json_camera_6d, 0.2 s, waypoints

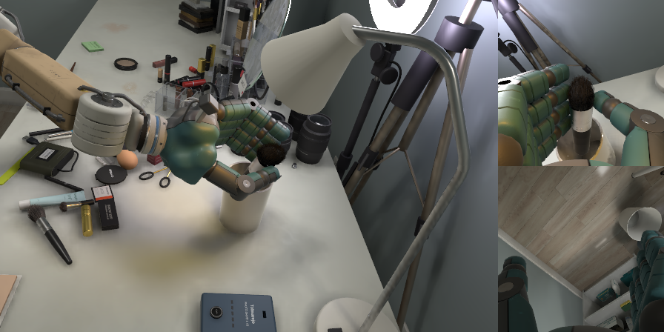R -480 349 -6, -18 78 59, 64 -37 68, 156, tips 0 -96 181, 43 93 184, 14 93 184, -14 93 184, -43 93 184. L 26 -13 697, 89 17 43, 7 87 -48, 29, tips 0 29 179, 43 -26 183, 14 -26 183, -14 -26 183, -43 -26 183. Camera 581, 18 -78 -60
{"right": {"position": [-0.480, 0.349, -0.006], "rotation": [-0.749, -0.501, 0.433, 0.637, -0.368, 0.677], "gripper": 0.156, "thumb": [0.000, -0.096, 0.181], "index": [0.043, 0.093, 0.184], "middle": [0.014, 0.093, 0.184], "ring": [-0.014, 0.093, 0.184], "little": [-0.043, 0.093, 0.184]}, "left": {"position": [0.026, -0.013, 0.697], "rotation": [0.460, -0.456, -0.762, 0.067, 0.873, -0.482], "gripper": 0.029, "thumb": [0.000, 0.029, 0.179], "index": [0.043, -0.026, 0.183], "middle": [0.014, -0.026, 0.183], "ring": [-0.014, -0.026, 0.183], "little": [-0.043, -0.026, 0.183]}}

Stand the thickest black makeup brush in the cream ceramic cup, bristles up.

{"right": {"position": [-0.480, 0.349, -0.006], "rotation": [-0.749, -0.500, 0.434, 0.638, -0.368, 0.677], "gripper": 0.156, "thumb": [0.000, -0.096, 0.181], "index": [0.043, 0.093, 0.184], "middle": [0.014, 0.093, 0.184], "ring": [-0.014, 0.093, 0.184], "little": [-0.043, 0.093, 0.184]}, "left": {"position": [0.019, 0.004, 0.716], "rotation": [0.460, -0.457, -0.761, 0.065, 0.872, -0.485], "gripper": 0.014, "thumb": [0.000, 0.021, 0.177], "index": [0.043, -0.023, 0.182], "middle": [0.014, -0.023, 0.182], "ring": [-0.014, -0.022, 0.182], "little": [-0.043, -0.023, 0.182]}}
